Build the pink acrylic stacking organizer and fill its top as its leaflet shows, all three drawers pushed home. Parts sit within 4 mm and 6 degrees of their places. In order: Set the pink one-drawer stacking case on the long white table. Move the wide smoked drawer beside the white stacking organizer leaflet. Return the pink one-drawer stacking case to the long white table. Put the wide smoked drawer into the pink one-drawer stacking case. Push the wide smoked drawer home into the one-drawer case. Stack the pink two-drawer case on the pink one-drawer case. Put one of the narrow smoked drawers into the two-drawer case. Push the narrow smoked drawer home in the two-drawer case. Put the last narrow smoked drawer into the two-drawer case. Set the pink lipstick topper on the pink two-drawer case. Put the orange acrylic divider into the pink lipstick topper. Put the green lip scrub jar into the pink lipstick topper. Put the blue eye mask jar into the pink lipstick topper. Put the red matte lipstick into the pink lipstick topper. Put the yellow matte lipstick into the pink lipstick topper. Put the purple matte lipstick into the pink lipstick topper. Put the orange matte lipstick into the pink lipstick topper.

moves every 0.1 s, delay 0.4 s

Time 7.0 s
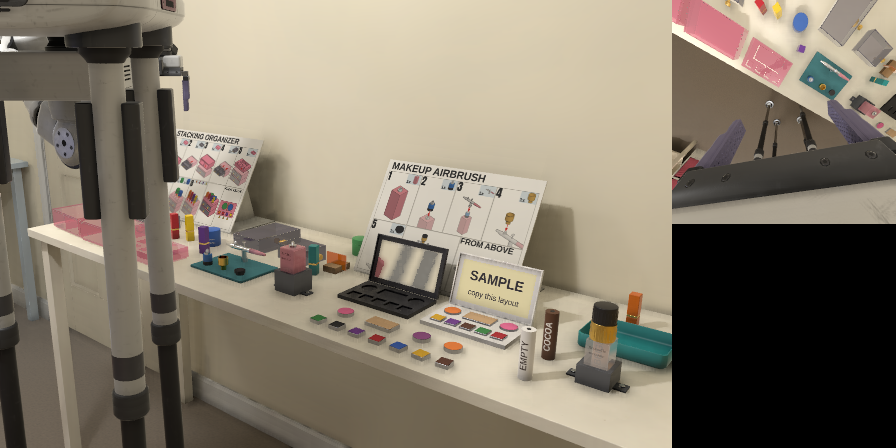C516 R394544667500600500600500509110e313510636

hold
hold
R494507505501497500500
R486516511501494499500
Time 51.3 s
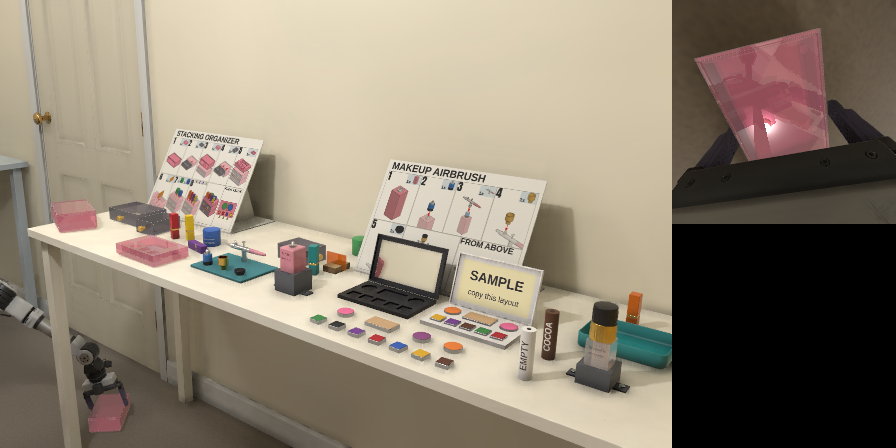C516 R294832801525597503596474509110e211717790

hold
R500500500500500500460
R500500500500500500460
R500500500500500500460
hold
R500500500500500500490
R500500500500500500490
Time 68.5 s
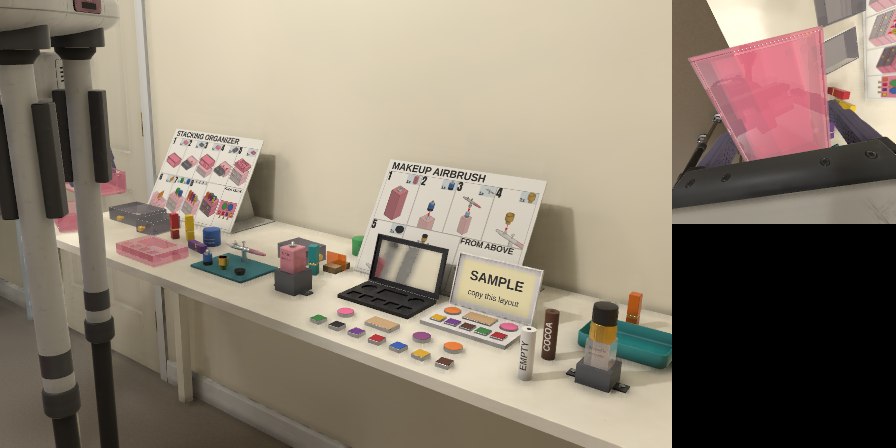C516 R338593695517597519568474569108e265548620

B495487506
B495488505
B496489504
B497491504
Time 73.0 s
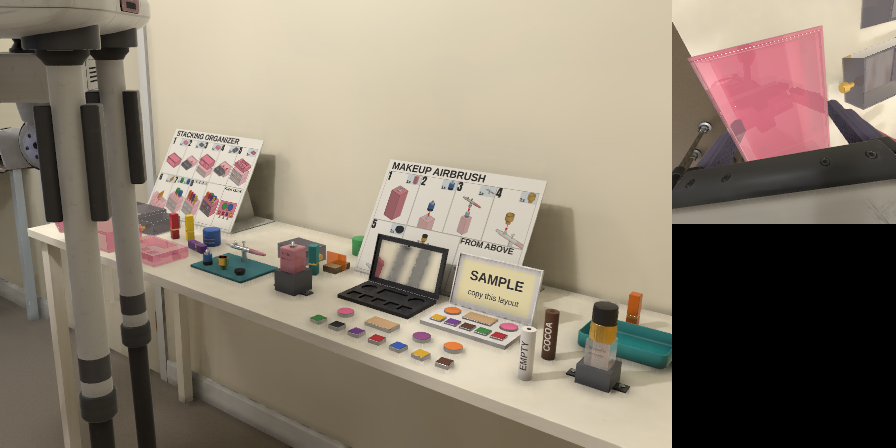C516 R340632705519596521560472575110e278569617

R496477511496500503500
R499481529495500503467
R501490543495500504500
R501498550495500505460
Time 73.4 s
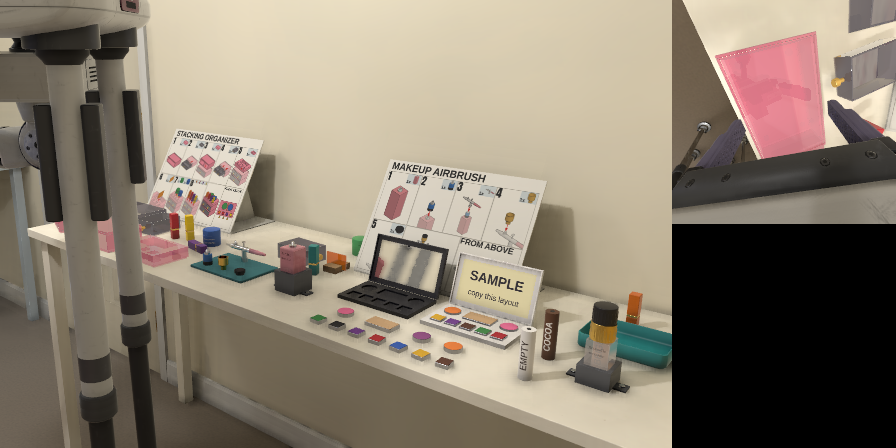C516 R337623702517596521560473575110e277562615

R500501553494500505460
R500502554494500505460
R501502555495500505468
R500503554495500505466
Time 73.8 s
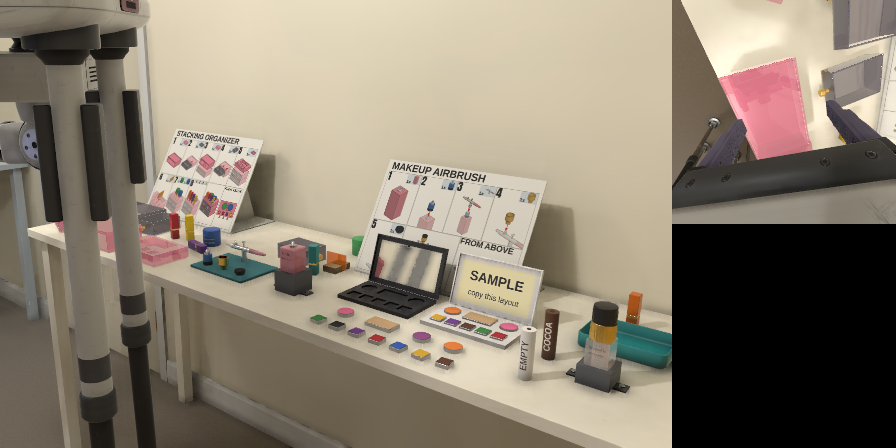C516 R336616713513598515561480577099e281557628

R500508549496500505500
R500515544496500505493
R500521529
R500524513500500502500
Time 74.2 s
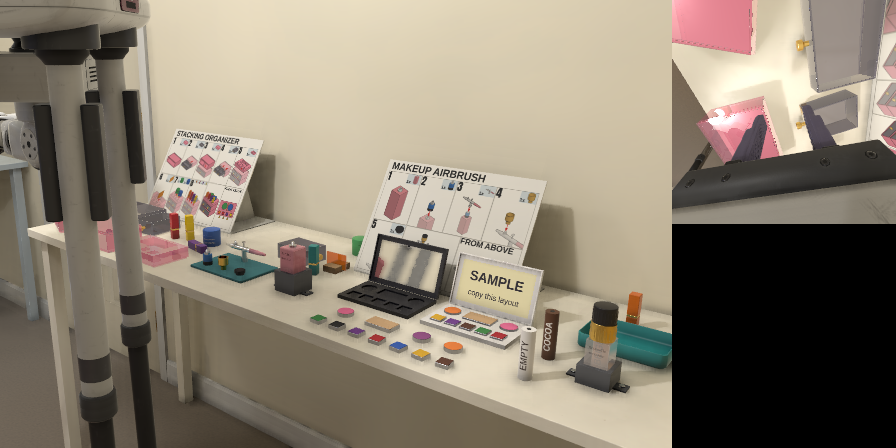C516 R336616739506600505562493578034e304554655

R498516504
hold
hold
R500511500500500501500
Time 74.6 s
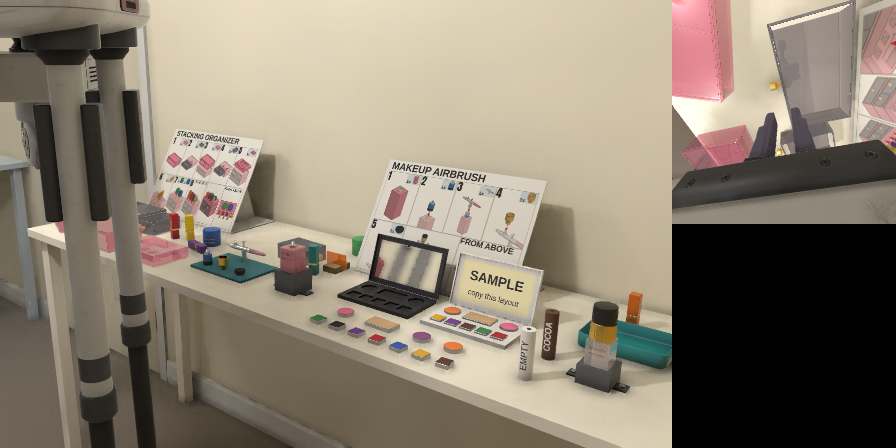C516 R337623755501600499563500578020e322557667

R500521500
R500524500
R500522500
R500521500
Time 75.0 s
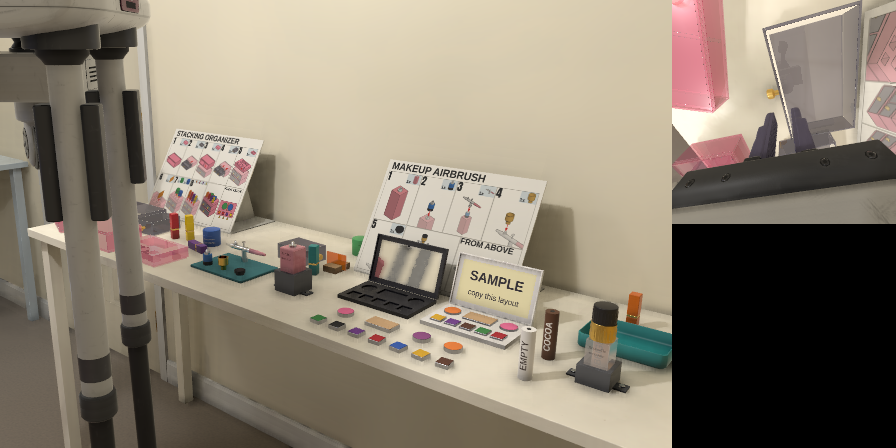C516 R336625755500600500563500578020e323559667

R499518500
R500511500
hold
R500500500
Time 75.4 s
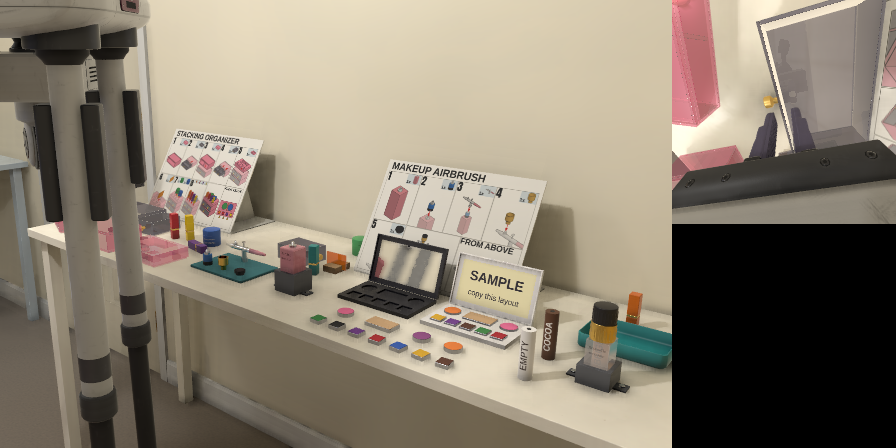C516 R337635755499600500563501578020e324563667

hold
R500500500500500500480
hold
hold
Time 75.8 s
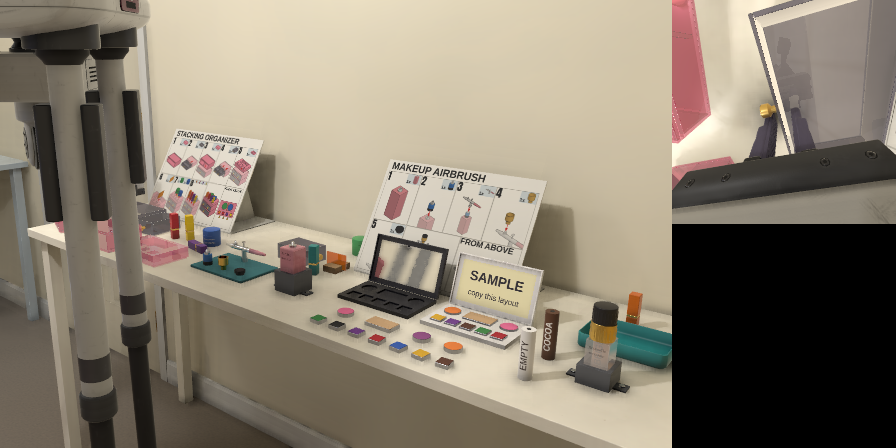C516 R336639755499600500563501578020e325565667

hold
hold
hold
R500484500
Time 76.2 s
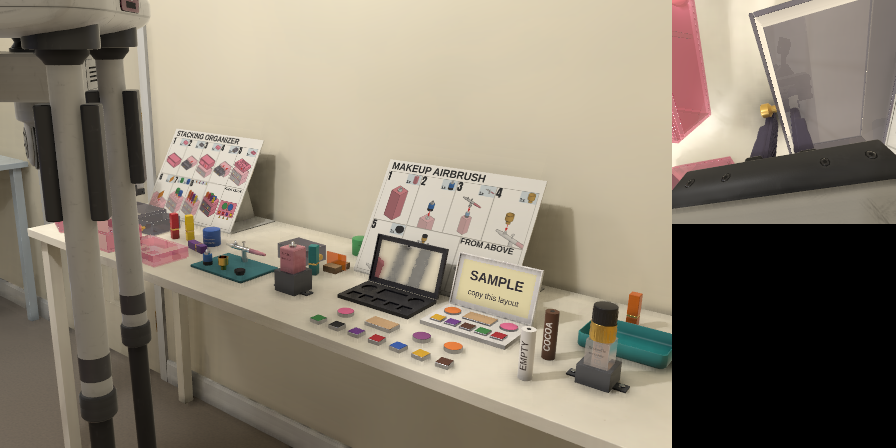C516 R336640755499600500563501578004e325565667

R500468500
R499463500
R499469500
R500482500
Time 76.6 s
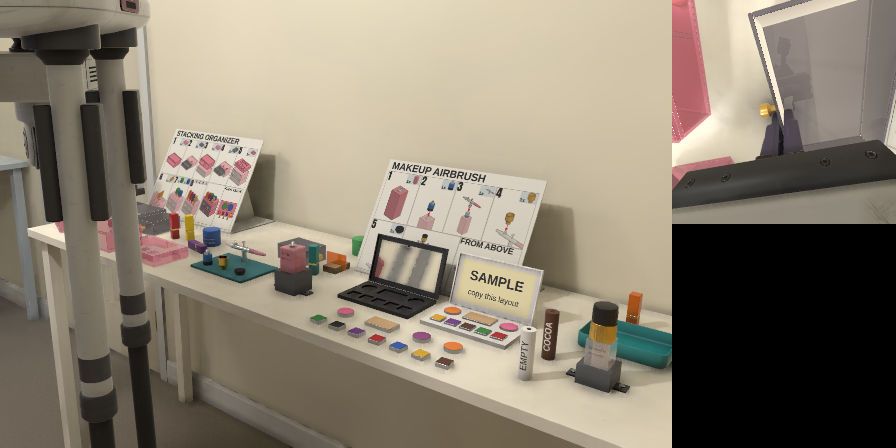C516 R336637755499600500563501578003e325564667

R500493500
hold
hold
R500486497
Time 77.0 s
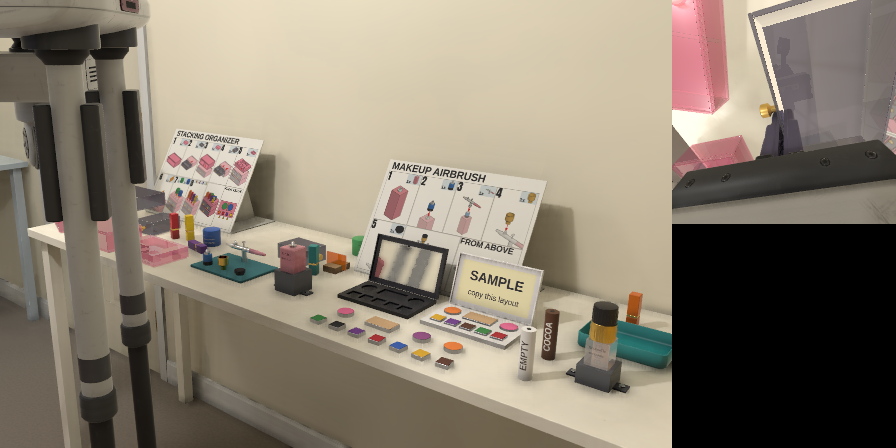C516 R336625755499600500563501578003e322557667

R498473492
R494468478501500500500
R491473464e455488473
R488479456e453493467
R488485452e457493465
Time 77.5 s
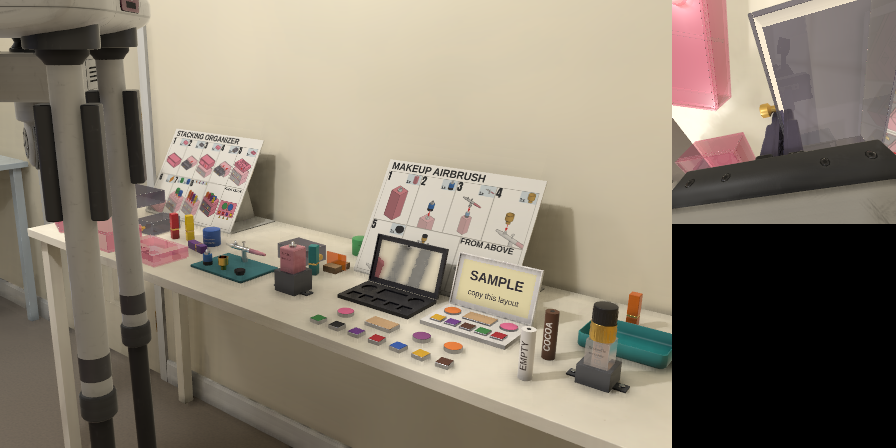C516 R336623755499600500563501578003e321556666

R488487450
R488488450
R488488451
R488488450
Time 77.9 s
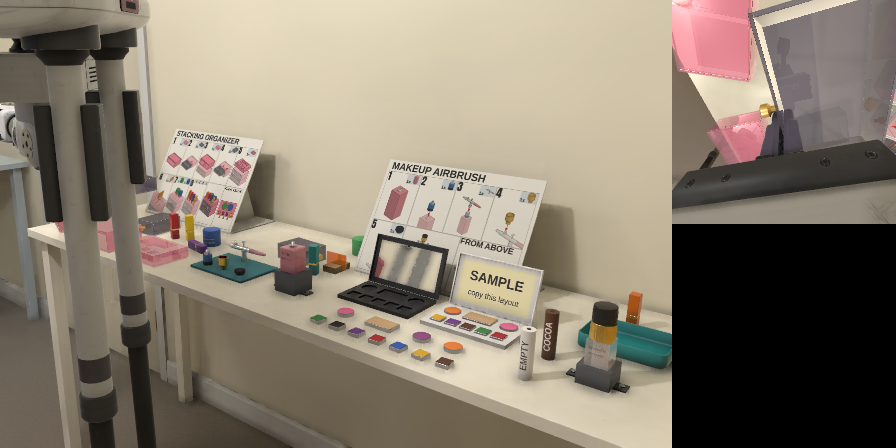C516 R332610738499600501563500578003e299550651

R488488450
R488489450500500500500
R487492450
R487495450
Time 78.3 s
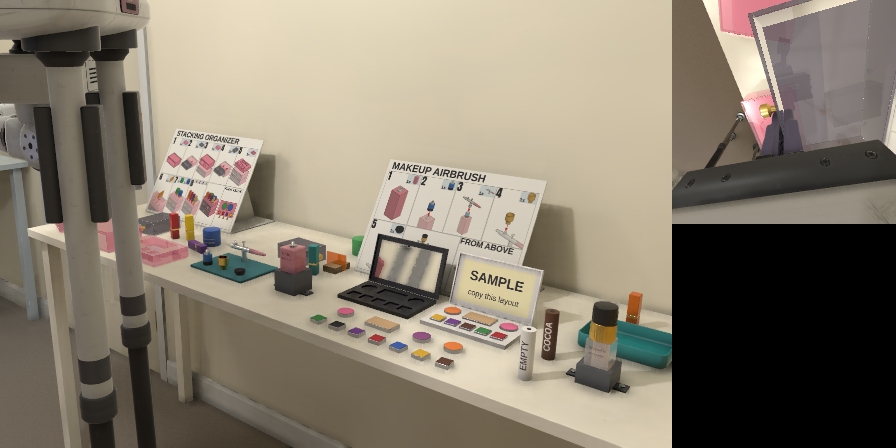C516 R327606717499600500563500578003e285546634

R488500450
R488505450
R488511452500500499500e489512451
R489518455e492514452
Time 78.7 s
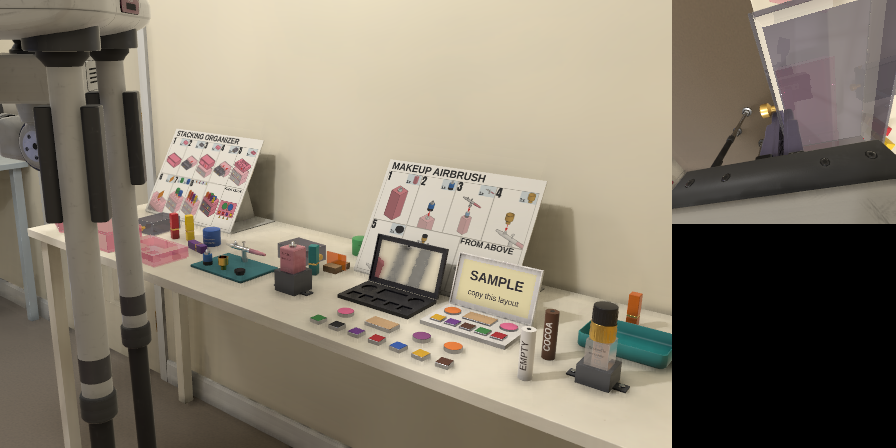C516 R322602695499600501563500578003e276544615

R491529463e496517461
R493538472e498519470
R496544484
R499545494
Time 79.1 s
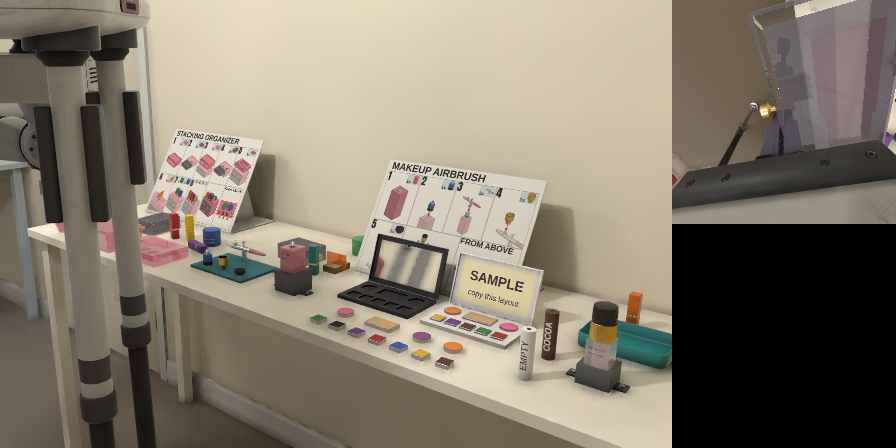C516 R317605674500600501563500578003e271547593

R500537499
R500526500
R500513500
hold
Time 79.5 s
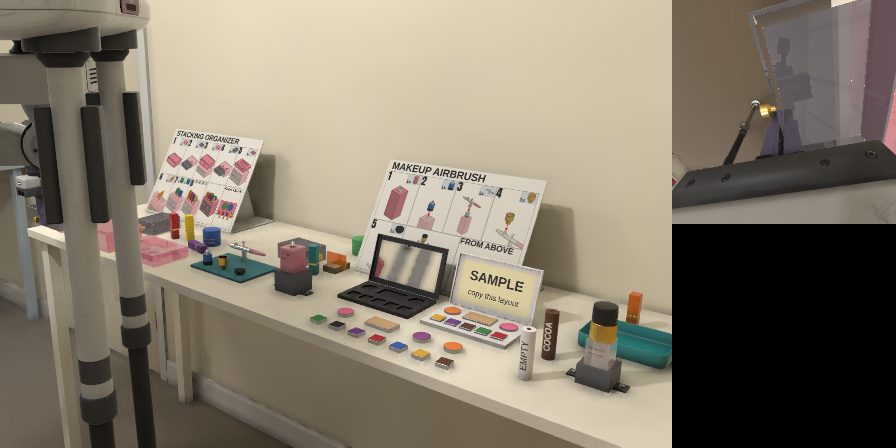C516 R315623663500600500563500578003e271556585

hold
hold
R502504505
R504510510
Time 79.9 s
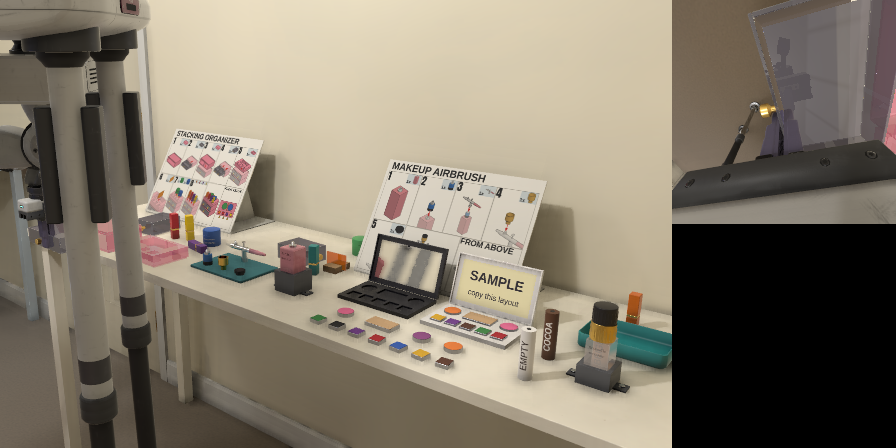C516 R315632663500600500563500578003e271559586

R505513512
R505511512500500500500e502511513
R505506510
R506502508
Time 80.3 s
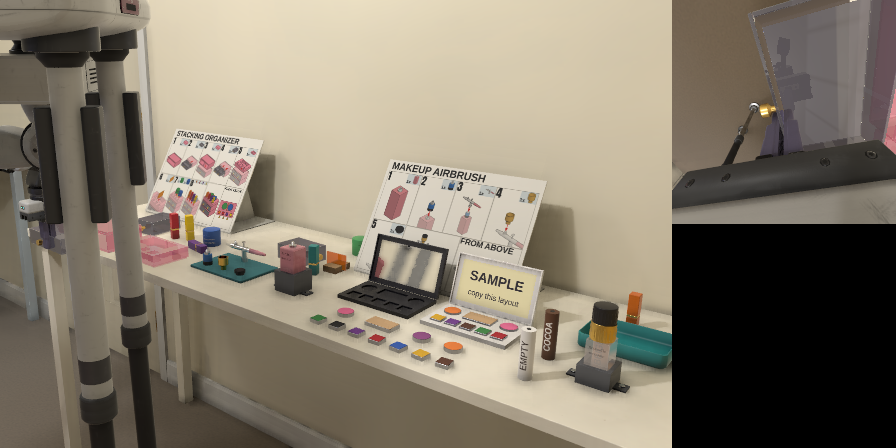C516 R315634665500600500563500578003e271560588

R505500507500500500500
R505499506
R503499504
hold
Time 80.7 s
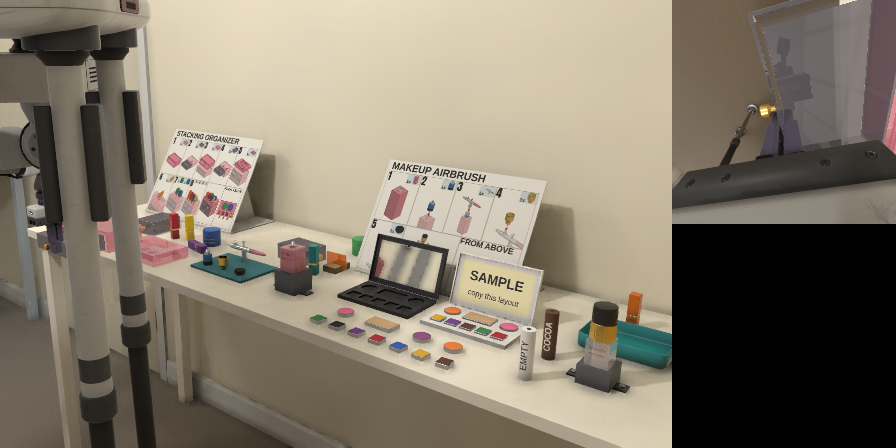C516 R318638669500600500563501578003e272564594

hold
R505499507
R511500513
R514500516
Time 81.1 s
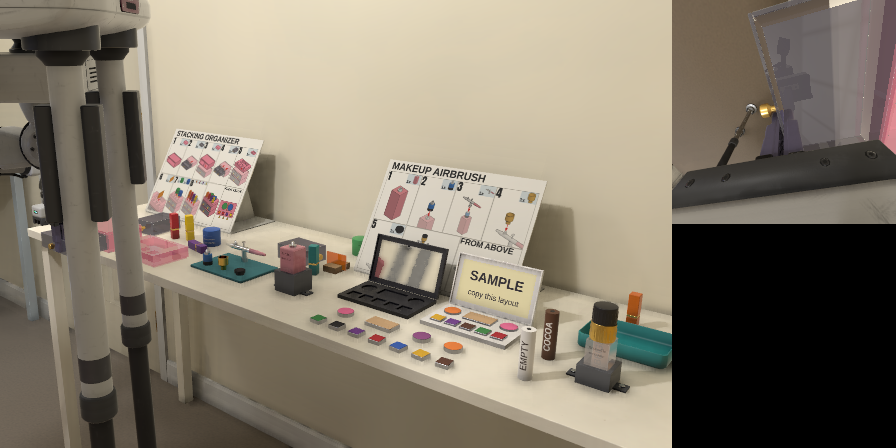C516 R319638671500600499563501578003e272564596

R513500516
R513500516
R514500516
R513500515
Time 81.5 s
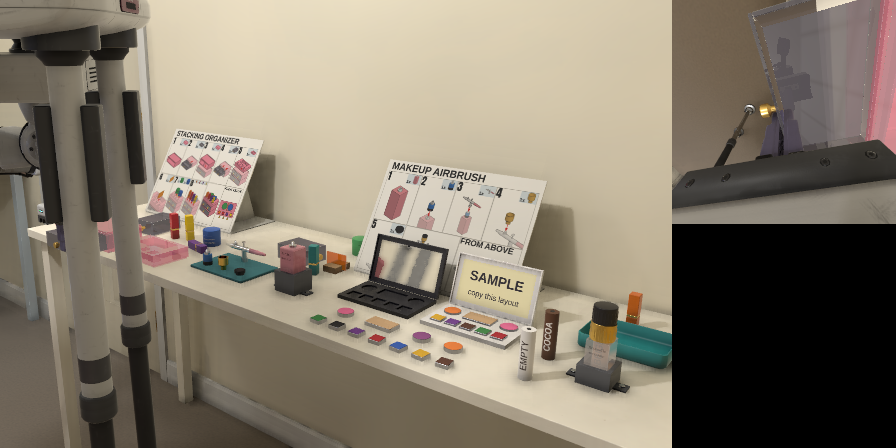C516 R323638676499600499563501578003e273565603

R511500513
R506500507
hold
hold
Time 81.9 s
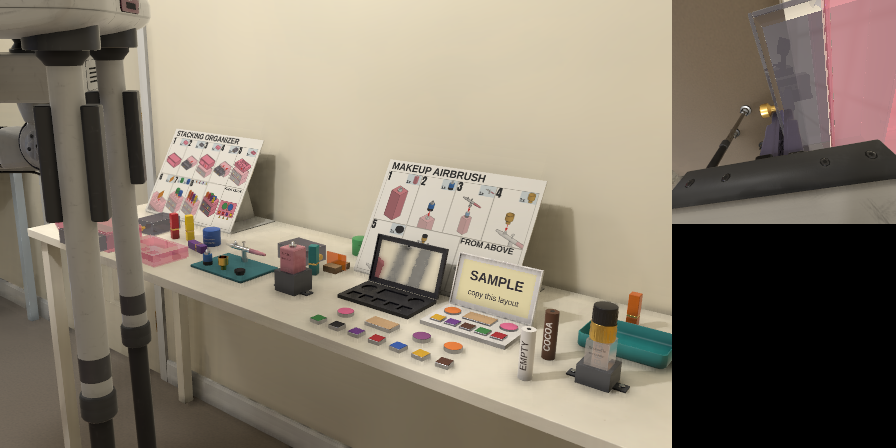C516 R328638683499600499563501578003e276565612

R500500500500500500512
hold
hold
hold
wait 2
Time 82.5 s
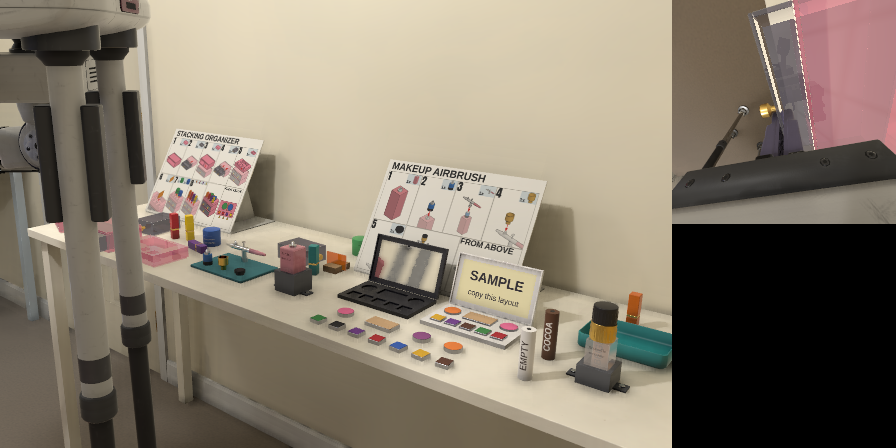C516 R330638685500600499563501578003e277566614

hold
hold
R500492500
R500484500e499495499
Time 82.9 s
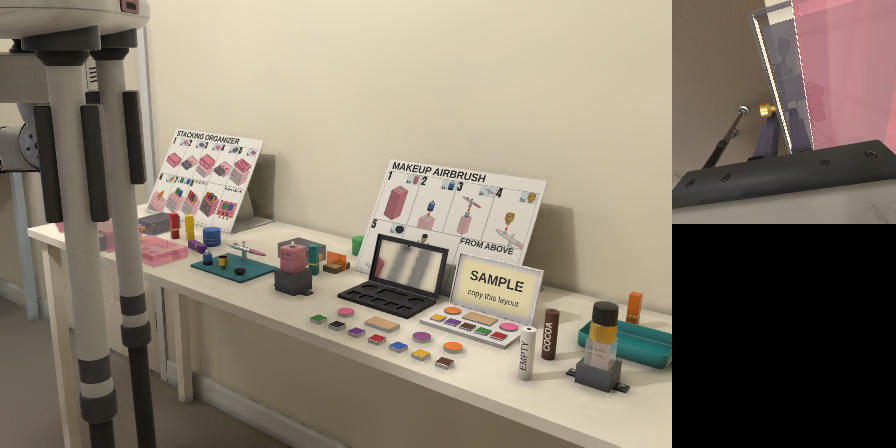C516 R330638685500600499563501578015e277566614

R500478500e500493501
R499478498500500501500
R493486491
R487496485
R490508488
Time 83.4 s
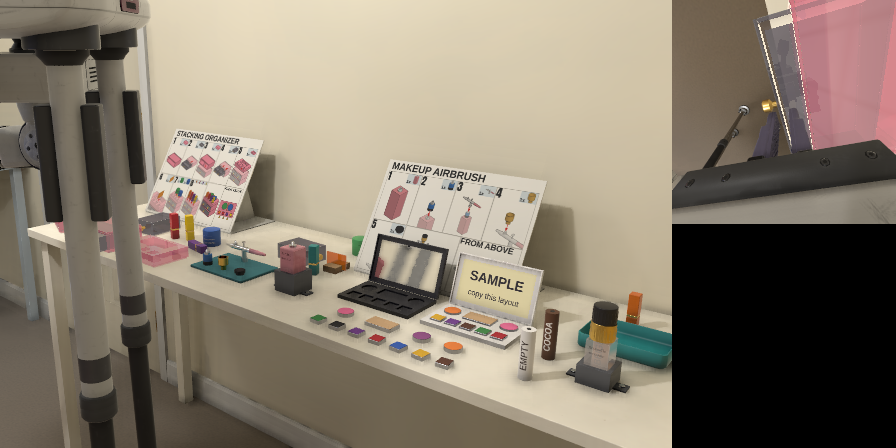C516 R330632685500600499563501578015e276564614

R498515497
R506512507
R510505512
R510501513
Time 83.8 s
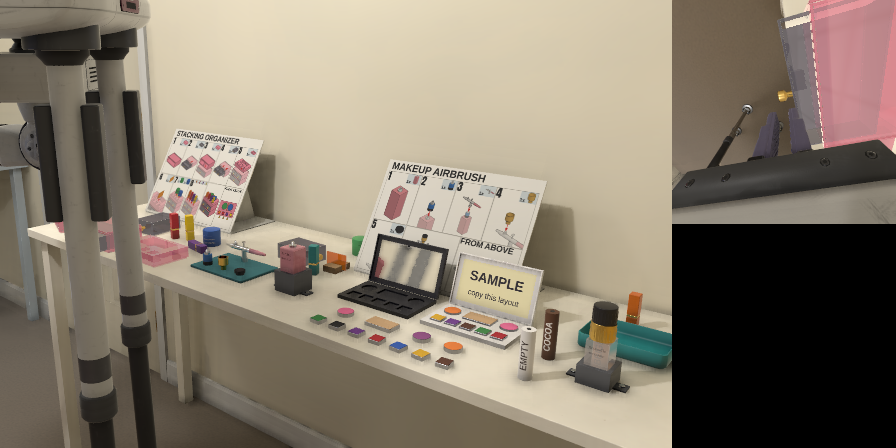C516 R326630680499600500563501578015e274561608

R509500511
R507500509
R505500506
R503500503
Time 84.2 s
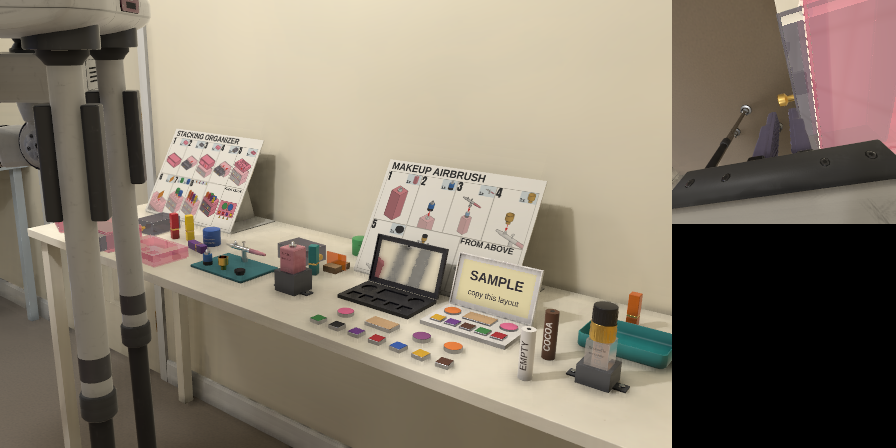C516 R330633684499600499563501578015e276563613

hold
hold
R498497498
R496491496
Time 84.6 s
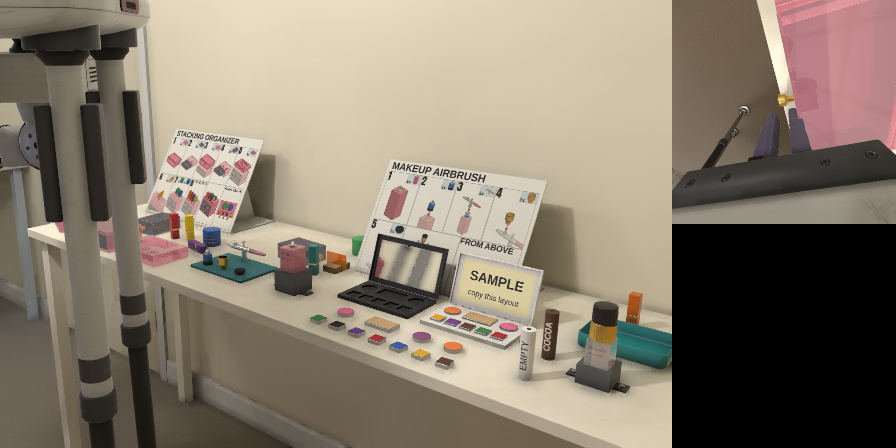C516 R332633687499600499563501578014e277563617

R496478495e495492491
R496467497500500499508
R492466507500501499500
R488473519501503498522
R483486531501506498500
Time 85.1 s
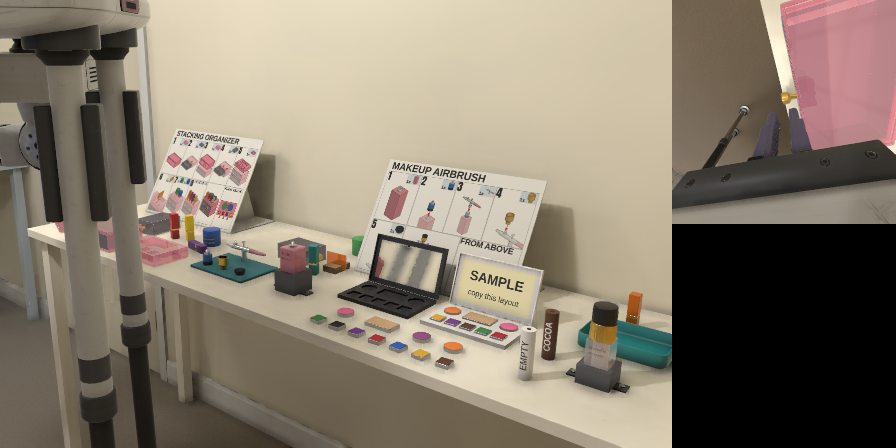C516 R331628685499600500563501578015e276561615

R479496540502507497523
R478500545502507496500
R477500546503507497515
R477501545503508497500
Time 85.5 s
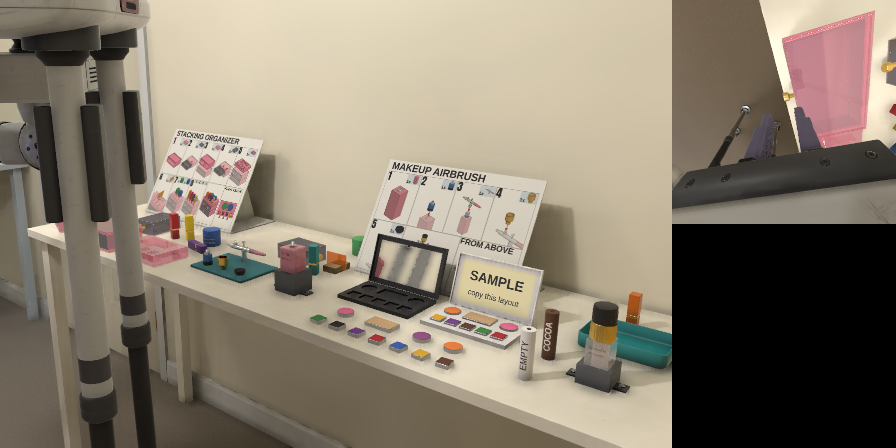C516 R326617693501600501566498575037e276556616

R477501545503508497515
R477501545503507497500
R477501545503507497515
R477502545504508497500
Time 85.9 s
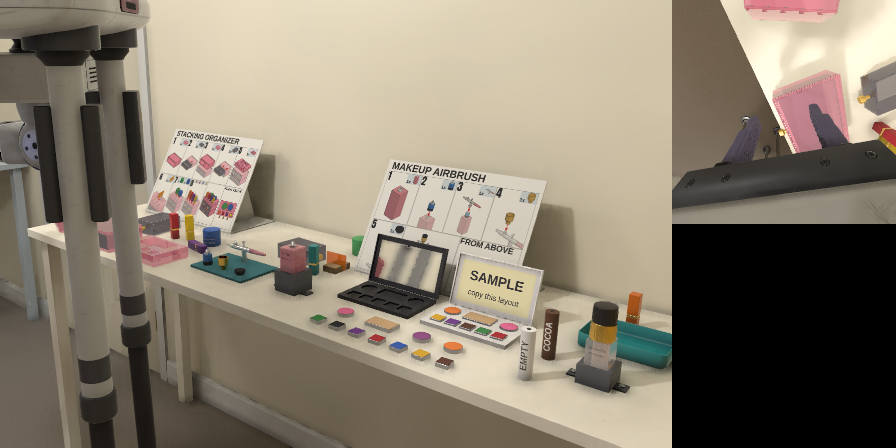C516 R315617712507600503574492567065e280557626

R477502545504508498514
R477502544504507498500
R479503541503506498503
R485509529502504499500
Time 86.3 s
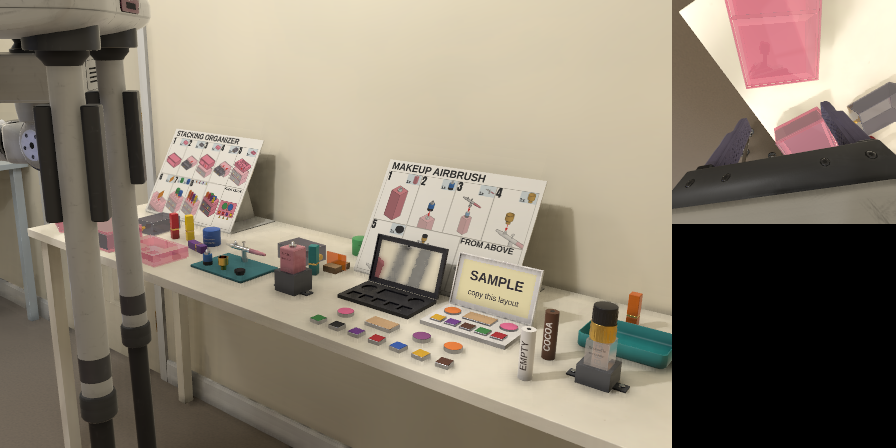C516 R305617732513599506581486557094e288558638

R493514516502502500500
R496511507
hold
hold
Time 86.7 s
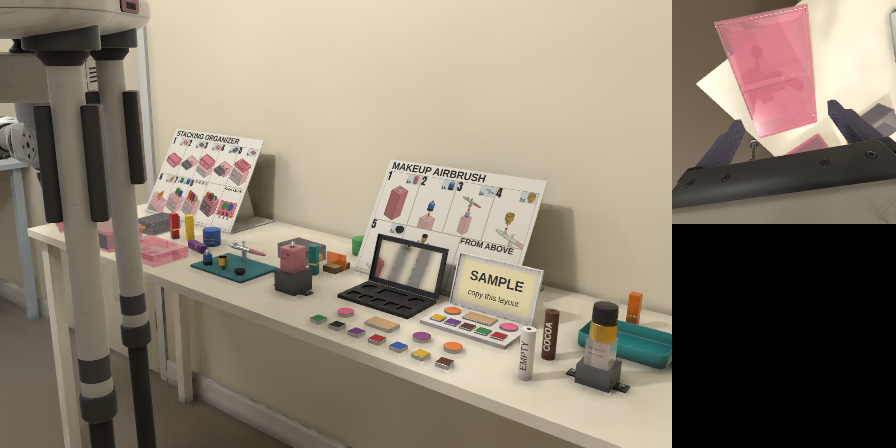C516 R297618748517598508585481549110e303558654

hold
R501507500501500499500
R502514500502500498500
R502518500502501498500
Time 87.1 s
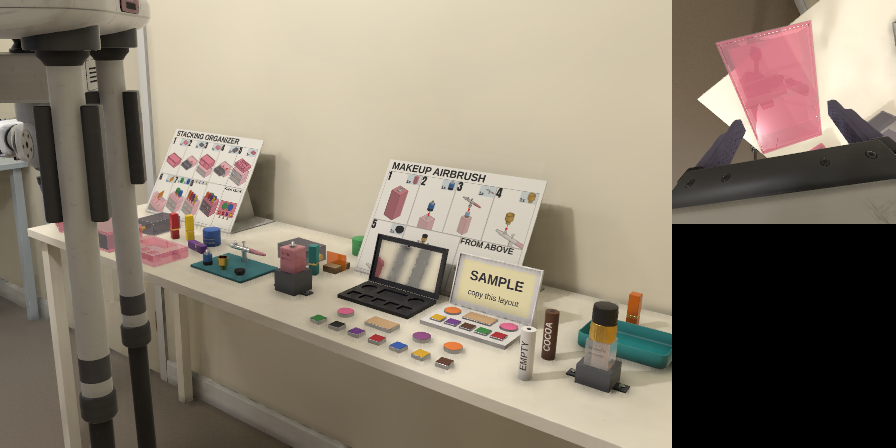C516 R296621749517598509585481548110e305560656

R503517500502501498500
R504513501502500497500
R504508503
R504507502501500499500
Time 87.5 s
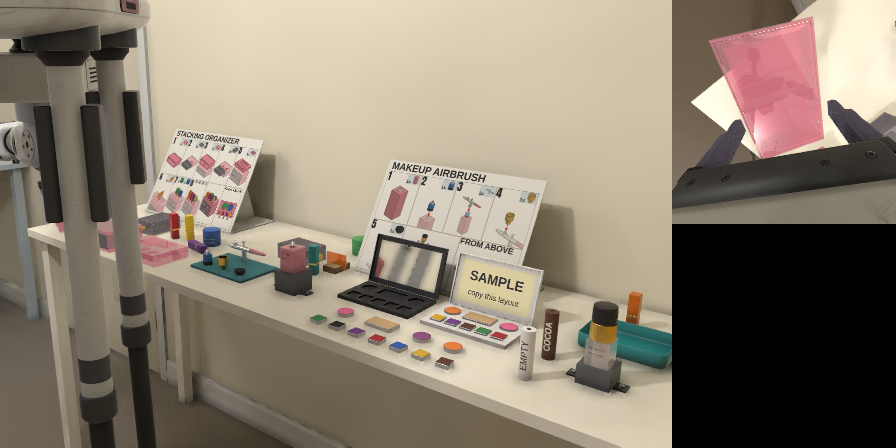C516 R296626749519598511585478547110e304563655

R503507501
R501508501
R500507501
hold
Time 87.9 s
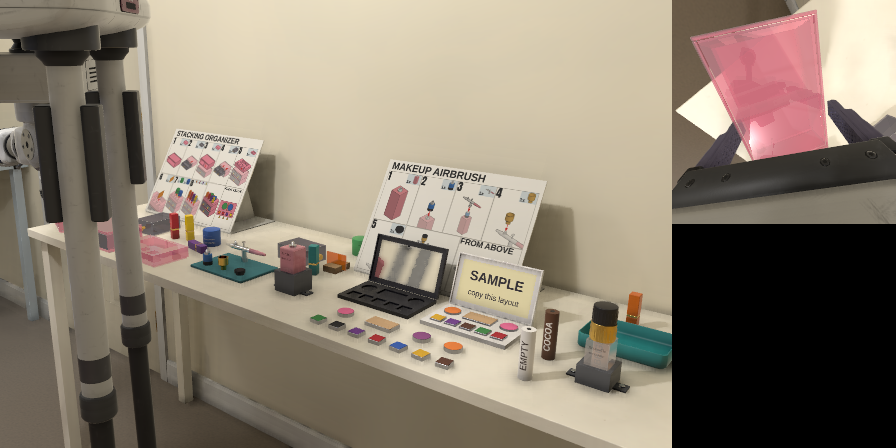C516 R298630750522597513585474547110e305565654

hold
hold
R500500500500500500460
R500500500500500500460
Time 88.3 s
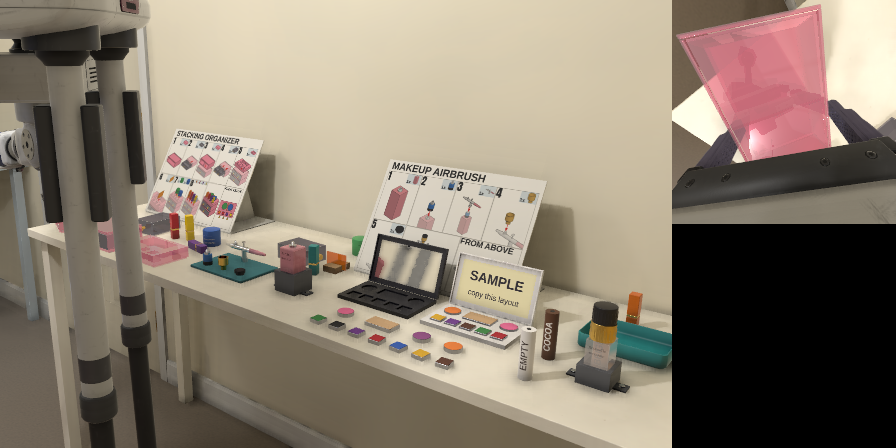C516 R298633750522597513585474547110e305567655

R500500500500500500460
hold
R500500500500500500460
R500500500500500500490
R500500500500500500490
R500500500500500500490
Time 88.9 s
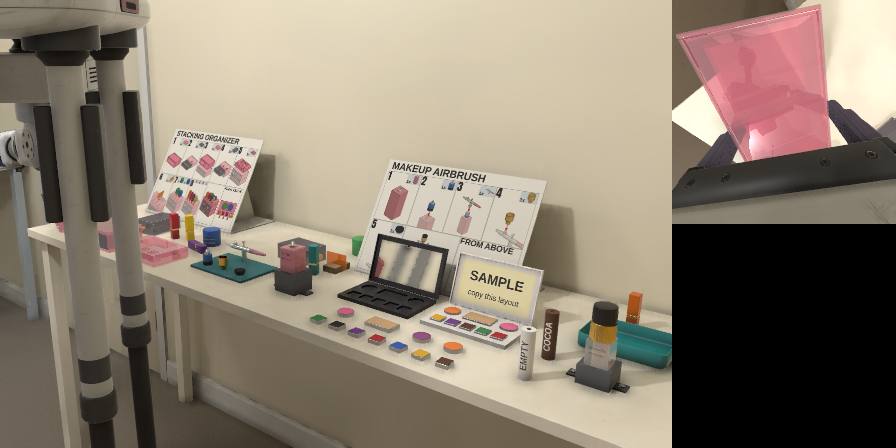C516 R298633750522597514585474547108e305567655

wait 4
R500484500
R500469500
R499462500
R500466499
R500479500
hold
